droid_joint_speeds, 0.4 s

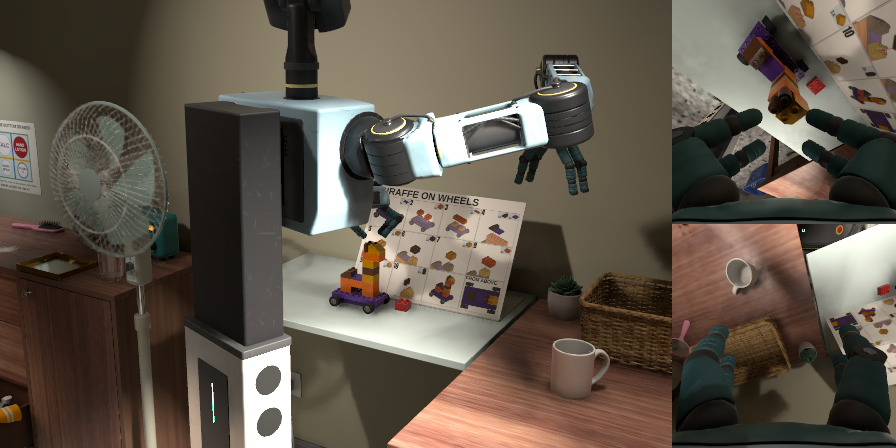R joints 112 52 -99 94 -76 98 132, 491 -256 387, 0 0 -100, 0 100 0, 112, tips 19 -66 131, 19 66 131, -19 66 131, -19 -66 131. L joints 84 57 -99 115 -94 75 32, 408 189 183, -5 -10 -99, 90 -44 0, 38, tips 19 27 112, 19 -27 112, -19 -26 112, -19 27 112. Torso joints 765. Base. Camera -842 -1188 721, 61 75 -26, 77 -64 0

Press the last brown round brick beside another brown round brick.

[0.00, 0.00, 0.00, 0.00, 0.00, 0.00, 0.00, 0.00, 0.000, 0.000, 0.000, 0.000, 0.000, 0.000, 0.000, 0.000, 0.000, 0.000, 0.000, 0.000, 0.20, 0.62, 0.07, 0.47, 0.01, 0.29, -0.14, 0.65, 0.000, 0.000, 0.000, 0.000, 0.000, 0.000, 0.000, 0.000, 0.000, 0.000, 0.000, 0.000, 0.000, 0.000, 0.000, 0.000]
